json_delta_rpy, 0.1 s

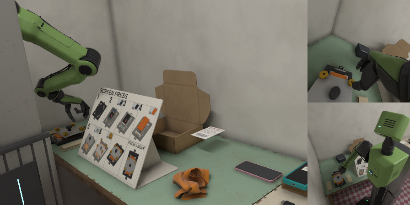R 175 -473 102, 0 -17 -98, -39 -91 16, 41, tips 15 18 125, 24 74 126, 6 75 125, -10 41 65. Base. Camera -1096 345 528, 66 -70 -26, -74 -66 -10

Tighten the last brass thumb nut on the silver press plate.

{"arm": {"position": {"x": -0.6, "y": 0.1, "z": 15.7}, "rotation": {"roll": -1.4, "pitch": 0.3, "yaw": 1.3}}}
